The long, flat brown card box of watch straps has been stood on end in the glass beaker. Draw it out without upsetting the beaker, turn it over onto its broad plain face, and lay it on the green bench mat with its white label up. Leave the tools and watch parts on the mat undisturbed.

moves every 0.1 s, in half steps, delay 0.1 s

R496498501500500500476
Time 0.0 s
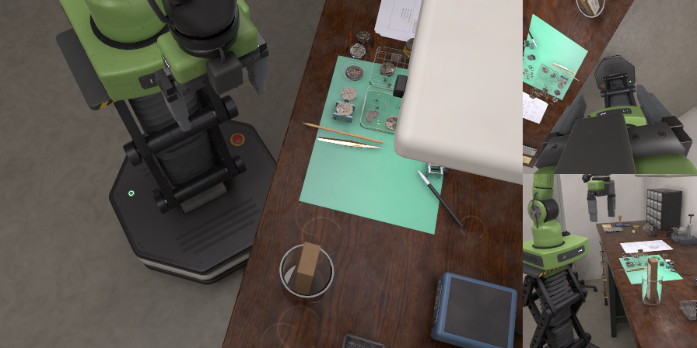C566 R480640337500600500413500451094e450558389

R499500496498498498500
R502504486495494495500
R506512469490484487500
R510522450483476478500
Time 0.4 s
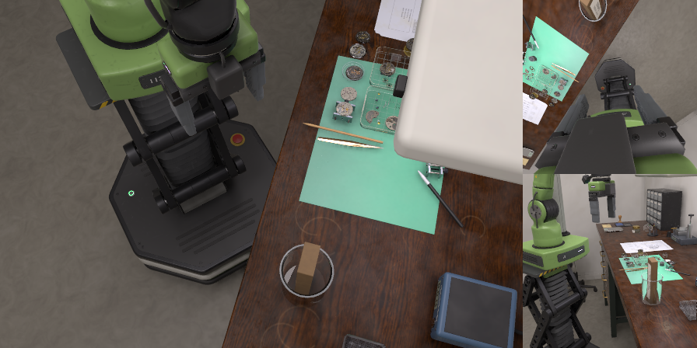C566 R481641334503600497415501448077e450558389

R510530436478470473500
R511536430476466471500
R513540430474464469500
R515542431474462467500
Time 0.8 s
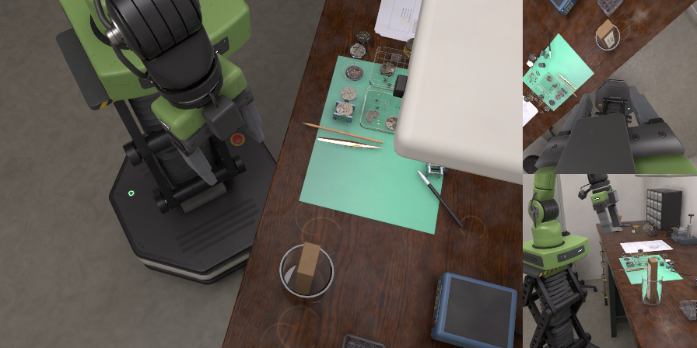C566 R484649320524596485430507429070e450560382

R516544435474462467500
R516546439474464467500
R519546447474466469500
R523544457476468471500
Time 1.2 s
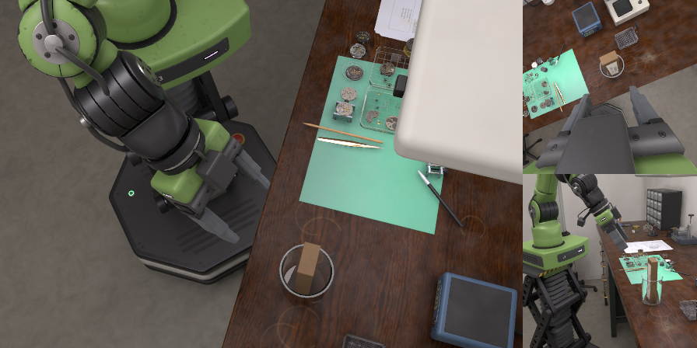C566 R488658308548585479451506413070e450567366

R522534469481474476500
R518522484486484484500
R512510496493492491500
R504502501498496496500
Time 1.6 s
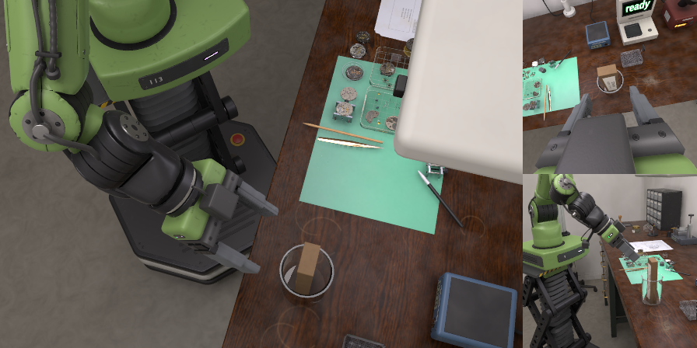C566 R493667300566572478470499405070e448577351

hold
hold
hold
hold
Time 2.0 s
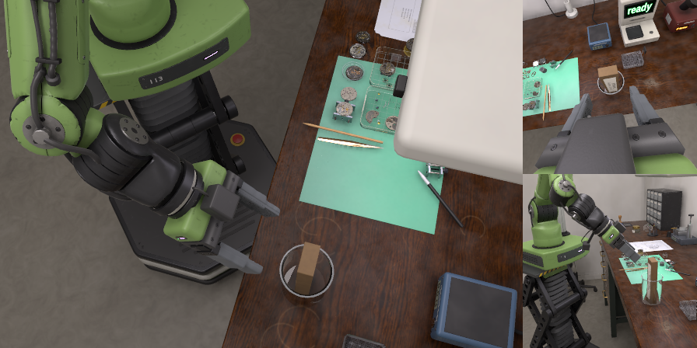C566 R493667300567571479471499404070e448578350

R498496502
hold
hold
R500500502
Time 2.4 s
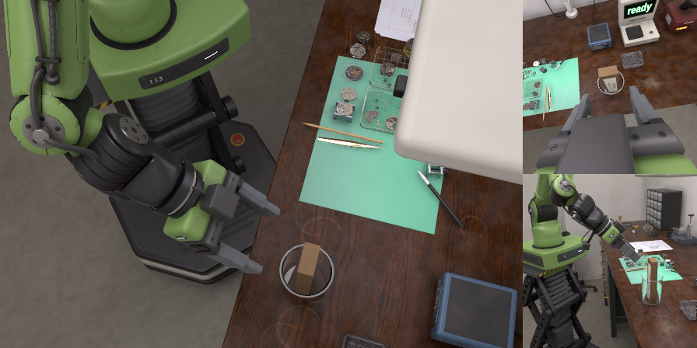C566 R493667300567572479471499404070e448578350

R506506501
R514516498
R529530490
R543544486500500498500
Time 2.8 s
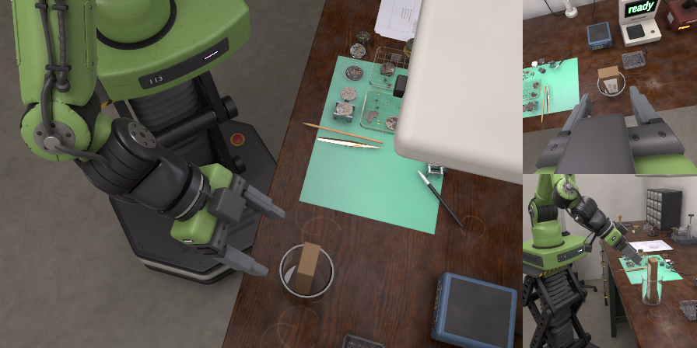C566 R495670299567571479471499404070e449580349

R545546486
R539540489
R525530493500500500500
R518518498
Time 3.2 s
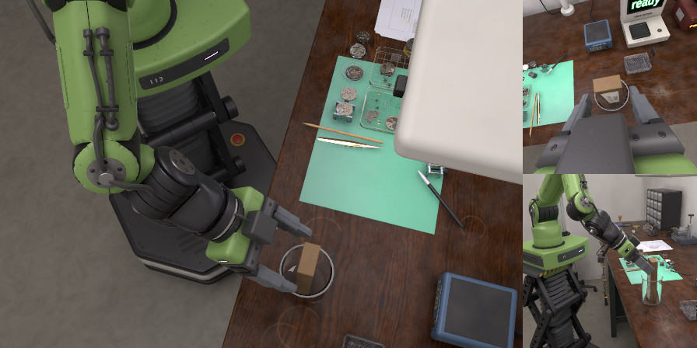C566 R505680296567571479471499404070e454588343

R508508499
hold
hold
R496496502500500500472
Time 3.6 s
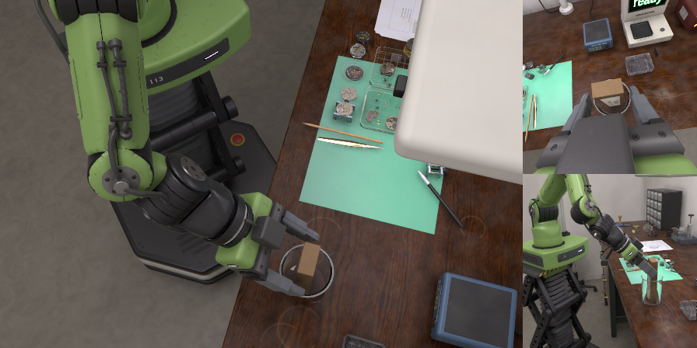C566 R507682296567571479471499404070e456590342

hold
hold
hold
hold
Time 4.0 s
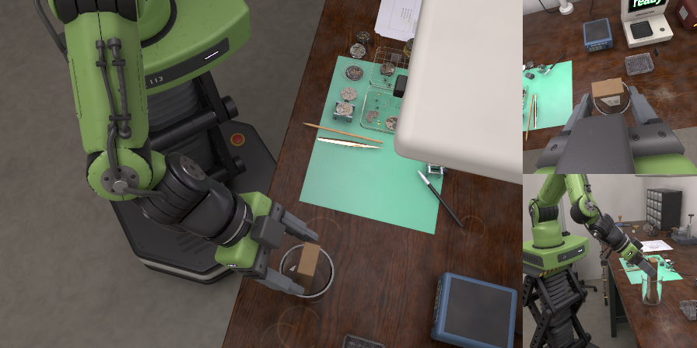C566 R507682296567571480471499404060e456590342

hold
hold
hold
R498488500500500500497
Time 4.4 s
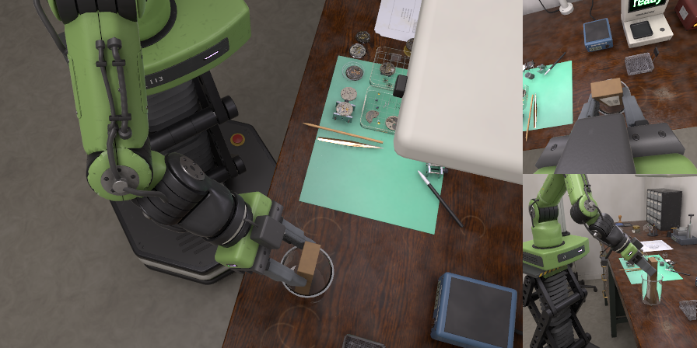C566 R507682296567571480471499404043e456590342

R498474500
R498454502
R498436502
R498420502
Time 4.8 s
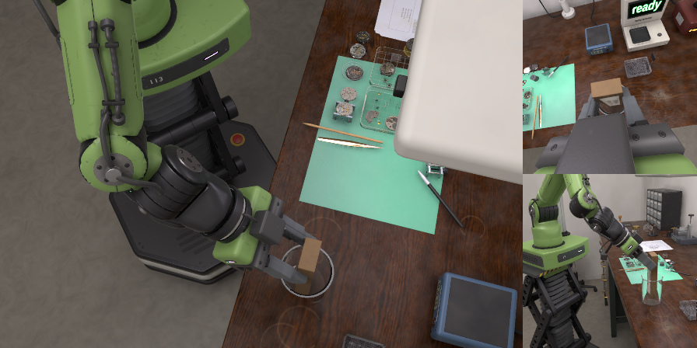C566 R507675296567571480471500404043e455587344

R498412502
R498418502
R500428500
R500448500
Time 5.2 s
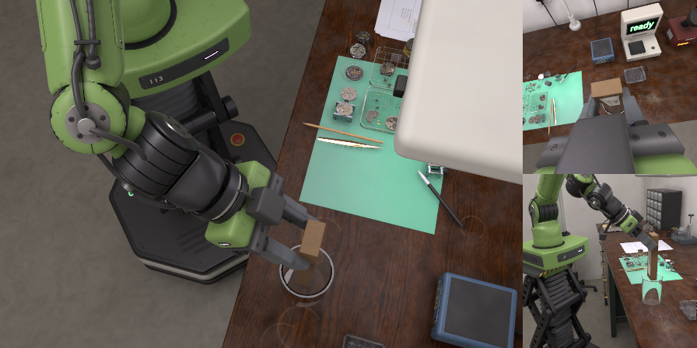C566 R507657296567571480471499404043e453578352

R498468502
R498484502
hold
hold
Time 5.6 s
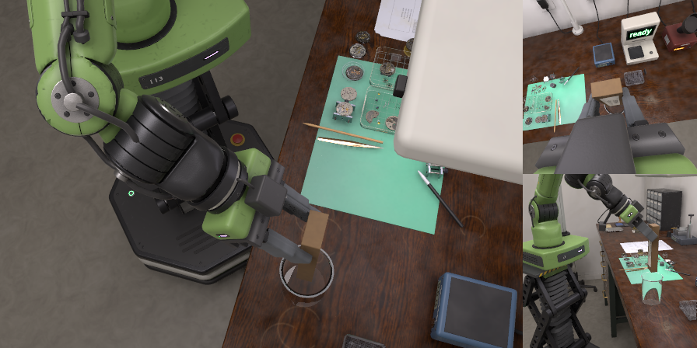C566 R507652296567571480471500404043e451574355

R499498506506508497500
R502498514515518494500
R507500525531532490500
R511502535545544486500
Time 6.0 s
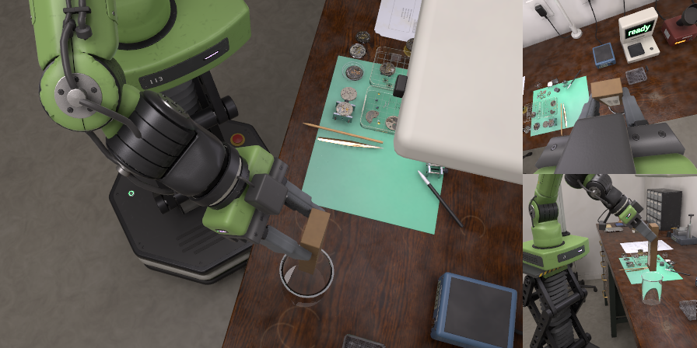C566 R507652298567571479462509408043e451574356

R514506543552554483500
R516510546556560483500
R516516546560562482500
R514518545560562482500
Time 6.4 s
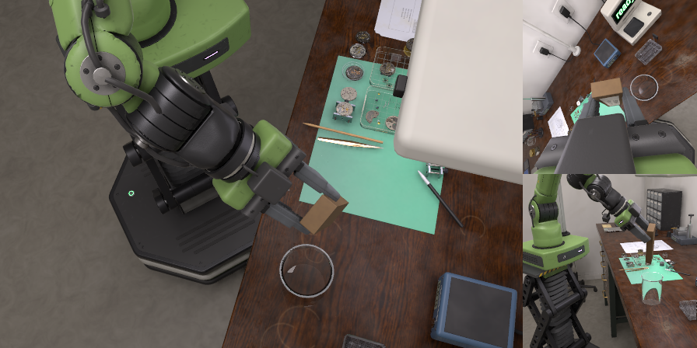C566 R511654307568571479433547442043e452571360

R514522543560562482500e516496512
R514524545560562482500
R514528543560562482500
R514530543560562482500
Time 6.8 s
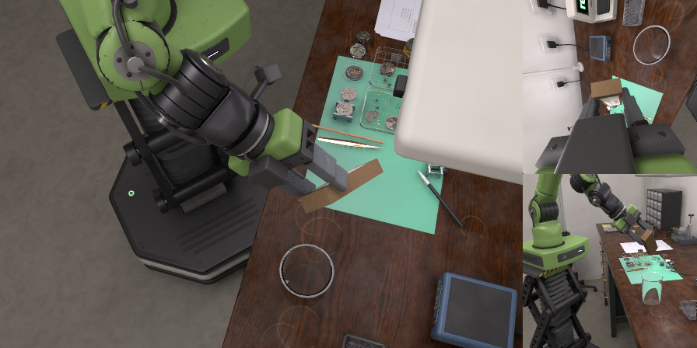C566 R515660316568571480428570505043e454570362

R514534543562562482500
R511538541560562482500
R511542539560564482500
R513546539560562482500
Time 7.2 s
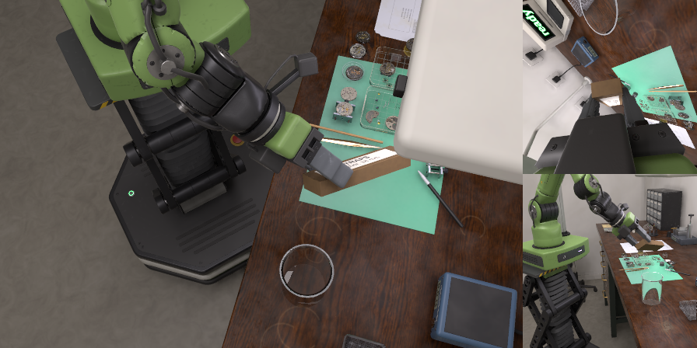C566 R518667324568571480450564559043e458572361

R513552539560562482500
R511558539560562482500
R511566537562562482500
R508574533558558482500
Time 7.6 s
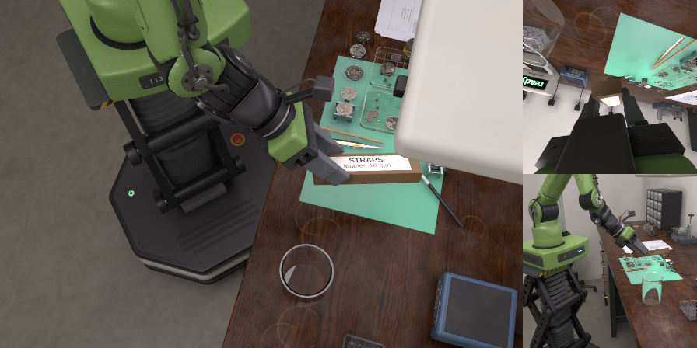C566 R521681333568571480502525597043e464578356

R508584529539540489500
R505590524517520494500
R502578514506506497500
R499558504
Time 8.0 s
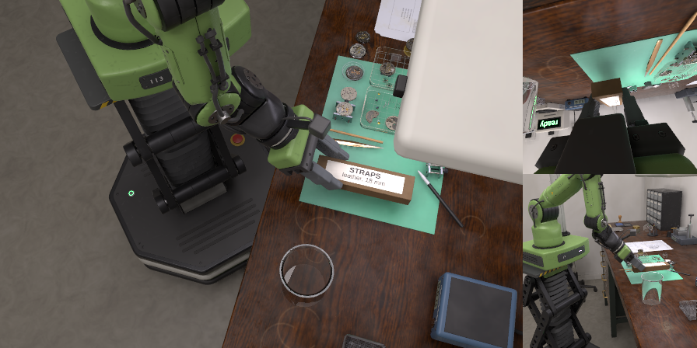C566 R523701339568571480528500596043e473595346

R496538502
R496524502
hold
R496500501
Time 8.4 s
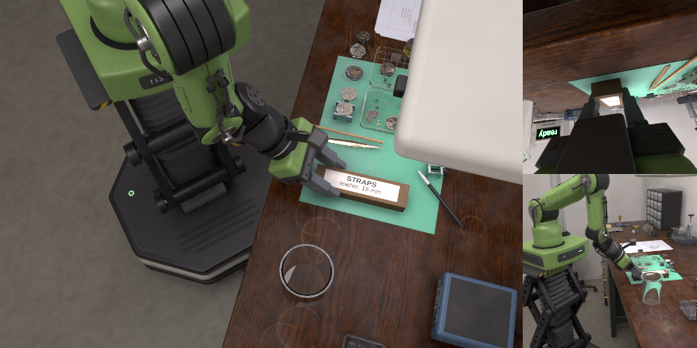C566 R524709339568570481527500596043e474606341

hold
hold
R496500501500502500521
hold
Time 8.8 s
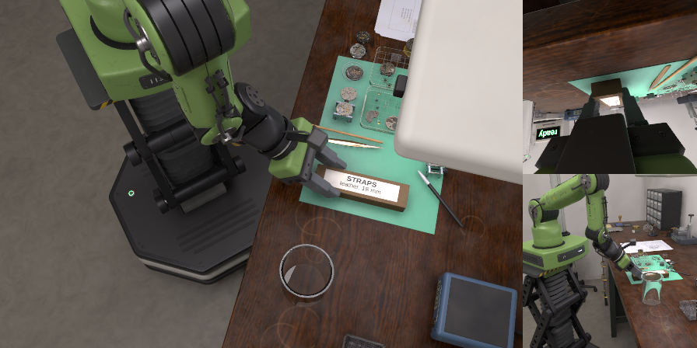C566 R524709339568570481527500596043e474606340

hold
hold
hold
hold
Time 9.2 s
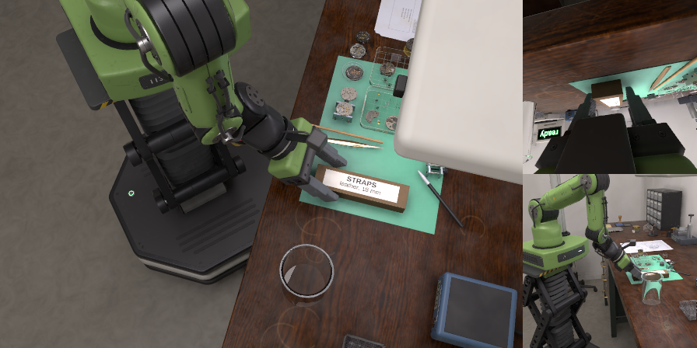C566 R523709339568570480528500596063e474607340

hold
hold
R496490502
R492478503
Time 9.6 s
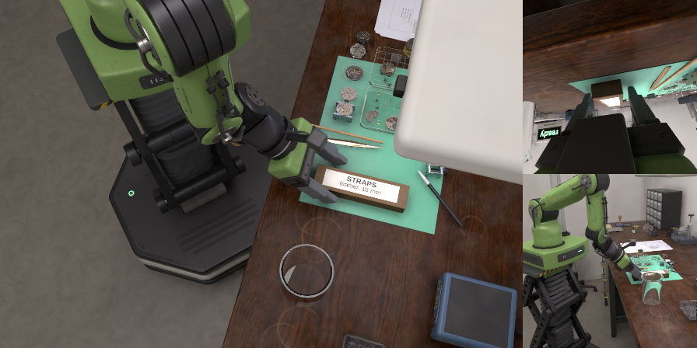C566 R523709339568570480528500596064e474607340

R486458504500498500530
R480432505
R475414507
R475410507
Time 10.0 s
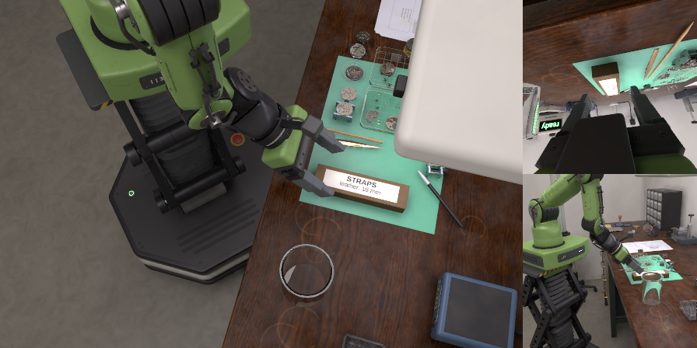C566 R520698340568570481528500596080e471598343

R479424507
R484450504
R492472501
R496488501
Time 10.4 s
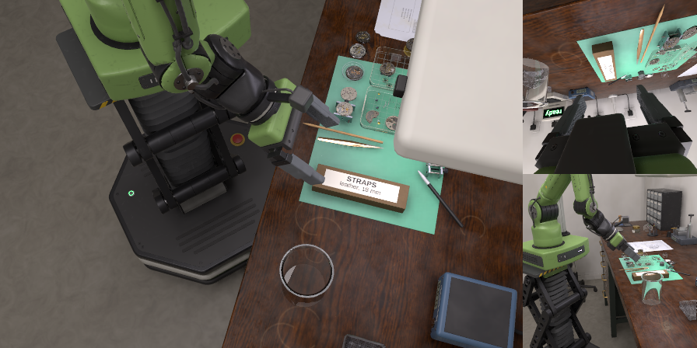C566 R517684341568571480528500596094e464582352

hold
hold
hold
hold
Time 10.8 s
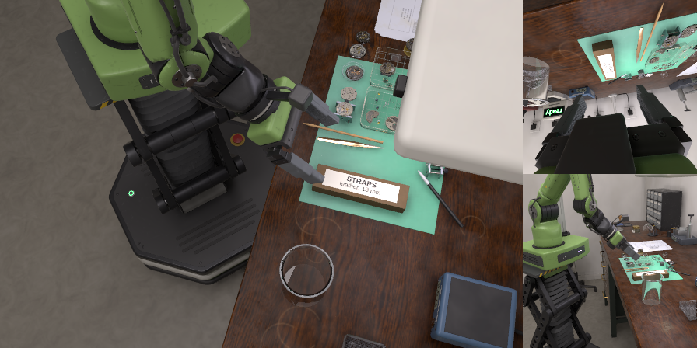C566 R517683341568571481528500596094e464580353

hold
hold
hold
hold
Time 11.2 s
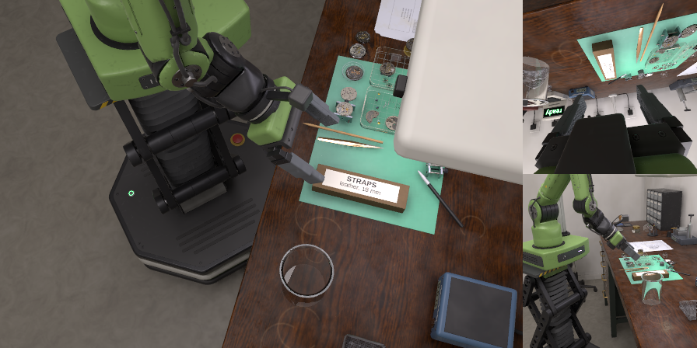C566 R517683341568571481528500596094e464580353

hold
hold
hold
hold
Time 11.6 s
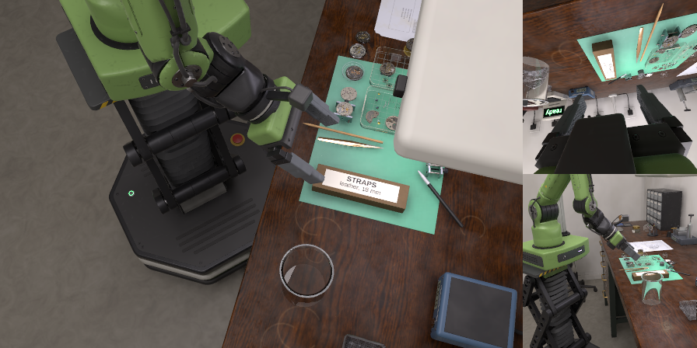C566 R517683341568571481528500596094e464580353

hold
hold
hold
hold
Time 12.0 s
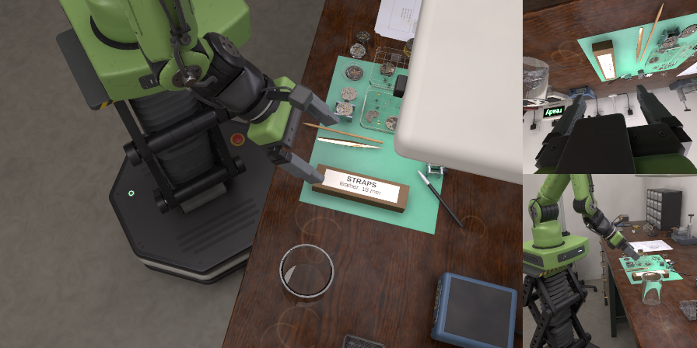C566 R517683341568571481528500596094e464580353

done
